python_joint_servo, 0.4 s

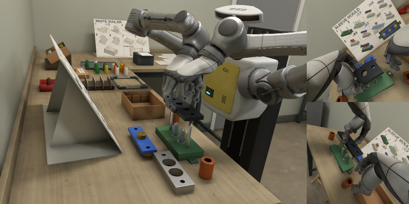R joints 112 25 -67 102 -102 84 -103, 444 173 99, 0 0 -100, 90 44 0, 42, tips 14 22 134, 26 80 135, 7 80 135, -11 44 71. L joints -22 123 43 136 91 -57 64, 501 304 129, 0 -2 -100, -100 7 -1, 49, tips 13 -17 134, 25 -82 135, 7 -82 135, -11 -47 60. Torso joints 496. Base. Camera 882 892 388, -41 -84 -35, -91 41 8
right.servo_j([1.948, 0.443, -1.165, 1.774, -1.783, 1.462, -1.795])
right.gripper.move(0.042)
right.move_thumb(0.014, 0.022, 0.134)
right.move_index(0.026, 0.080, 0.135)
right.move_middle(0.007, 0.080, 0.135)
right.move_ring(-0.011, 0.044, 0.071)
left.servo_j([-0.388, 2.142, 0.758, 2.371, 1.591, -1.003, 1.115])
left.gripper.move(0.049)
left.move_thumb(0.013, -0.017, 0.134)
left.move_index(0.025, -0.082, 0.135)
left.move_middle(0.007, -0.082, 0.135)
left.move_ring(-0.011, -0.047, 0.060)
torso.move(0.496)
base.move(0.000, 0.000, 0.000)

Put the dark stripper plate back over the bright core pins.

right.servo_j([1.948, 0.443, -1.165, 1.776, -1.783, 1.463, -1.794])
right.move_thumb(0.014, 0.021, 0.134)
right.move_index(0.026, 0.079, 0.135)
left.servo_j([-0.400, 2.144, 0.746, 2.382, 1.567, -0.987, 1.132])
left.gripper.move(0.034)
left.move_thumb(0.012, -0.064, 0.118)
left.move_index(0.023, -0.059, 0.130)
left.move_middle(0.006, -0.057, 0.126)
